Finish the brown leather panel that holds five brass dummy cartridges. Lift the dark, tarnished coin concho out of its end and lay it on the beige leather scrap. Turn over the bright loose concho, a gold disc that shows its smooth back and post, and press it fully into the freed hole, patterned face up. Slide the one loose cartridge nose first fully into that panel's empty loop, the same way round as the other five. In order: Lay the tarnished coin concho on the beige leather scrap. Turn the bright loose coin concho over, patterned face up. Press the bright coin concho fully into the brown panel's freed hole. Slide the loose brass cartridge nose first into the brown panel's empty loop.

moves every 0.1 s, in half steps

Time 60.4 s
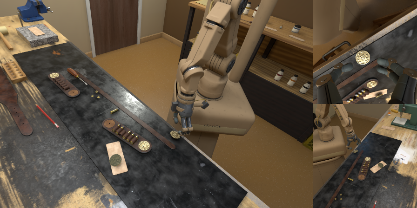C541 R536634366497599486527487404046t500470608i510530609m490530609e556533395

R501508494515480527500
R501508496515480527500
R501510496515482527500
R499510496513482528500
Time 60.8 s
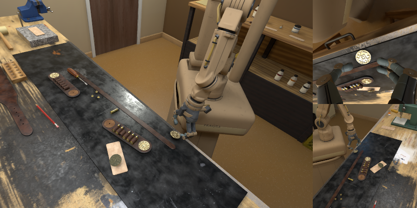C541 R536636366477597495542505409046t500470608i510530609m490530609e560533391

R497514495512484524500
R495518495508490517500
R493512497504494509500
R496504499
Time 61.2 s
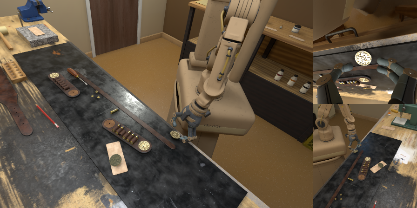C541 R535639365467594498548514413046t500470608i510530609m490530609e561536385

hold
hold
R492504500491500498500
R492506500
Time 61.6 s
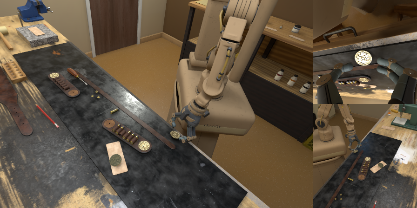C541 R535639365468595494548511413046t500470608i510530609m490530609e560536385

hold
hold
hold
hold
Re502502508
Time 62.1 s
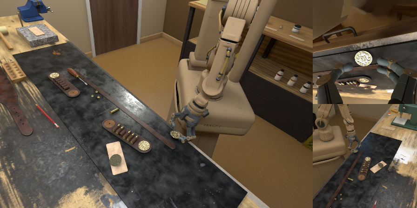C541 R535639365468595494548511413046t500470608i510530609m490530609e560536385

Re506504517
Re509508522
R498498499e510510526
Re514514532
